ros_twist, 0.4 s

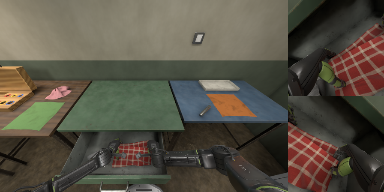R 377 -39 646, 1 9 -100, 100 0 2, 34, tips 15 22 124, 24 71 125, 6 72 125, -10 40 66, -21 39 59. L 380 181 640, 2 -9 -100, -100 1 -2, 96, tips 16 9 123, 21 -105 125, 4 -106 125, -12 -107 122, -28 -103 103. Base. Head 0 41. Camera 106 1 1411, 75 0 -66, 0 -100 0

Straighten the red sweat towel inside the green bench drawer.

right_twist: {linear: {x: 0.011, y: 0.001, z: -0.004}, angular: {x: 0.00, y: 0.00, z: 0.00}}
right_gripper: {position: 0.024}
right_thumb: {thumb_x: -0.001, thumb_y: 0.016, thumb_z: 0.000}
right_index: {index_x: 0.000, index_y: -0.010, index_z: 0.000}
right_middle: {middle_x: 0.000, middle_y: -0.010, middle_z: 0.000}
right_ring: {ring_x: 0.000, ring_y: 0.000, ring_z: 0.000}
right_little: {little_x: 0.000, little_y: 0.000, little_z: 0.000}
left_twist: {linear: {x: 0.000, y: 0.000, z: 0.000}, angular: {x: 0.00, y: 0.00, z: 0.00}}
left_gripper: {position: 0.096}
left_thumb: {thumb_x: 0.000, thumb_y: 0.000, thumb_z: 0.000}
left_index: {index_x: 0.000, index_y: 0.000, index_z: 0.000}
left_middle: {middle_x: 0.000, middle_y: 0.000, middle_z: 0.000}
left_ring: {ring_x: 0.000, ring_y: 0.000, ring_z: 0.000}
left_little: {little_x: 0.000, little_y: 0.000, little_z: 0.000}
cmd_vel: {linear: {x: 0.000, y: 0.000}, angular: {z: 0.000}}
head: {pan: 0.00, tilt: 0.00}
